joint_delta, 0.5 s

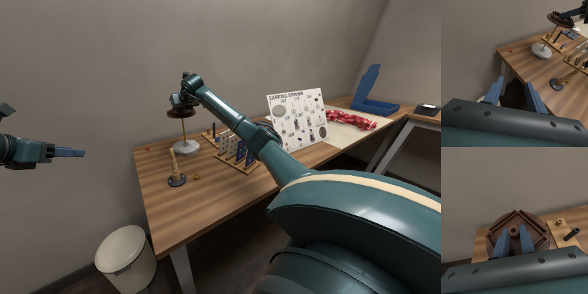R joints 74 44 -41 72 -141 72 27, 700 -422 1077, 79 -20 -59, -24 -97 0, 21. L joints 70 3 -28 60 -119 74 -29, 669 -24 1041, 40 -72 -57, -87 -49 0, 45. Torso joints 330. Base. Head -45 31. Camera 93 -64 1282, 61 -61 -51, -71 -70 0

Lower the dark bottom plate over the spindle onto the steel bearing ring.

R486503499505497490506479 B500500500 E501500
